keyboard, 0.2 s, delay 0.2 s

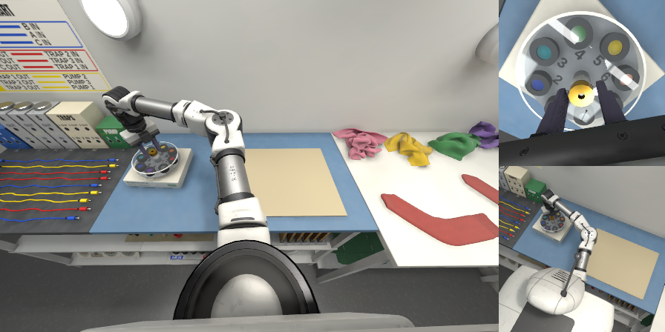R -396 485 486, 1 100 0, 63 -1 77, 39. Base. Head -2 50. Camera 601, 0 76 64, 100 0 0

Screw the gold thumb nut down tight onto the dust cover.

> x23
